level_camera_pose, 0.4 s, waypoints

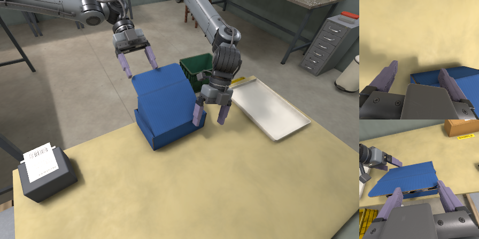R -107 360 514, 43 60 -68, -84 1 -53, 79. L 122 491 414, -14 91 -40, -91 -28 -31, 93. Base. Camera 555, 3 76 65, 100 -4 0
R473590379543560432416501447079 L531623354486591460409472469093 B500500500

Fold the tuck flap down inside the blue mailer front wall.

R473597380542559431415500448080 L530623354486591460409472469094
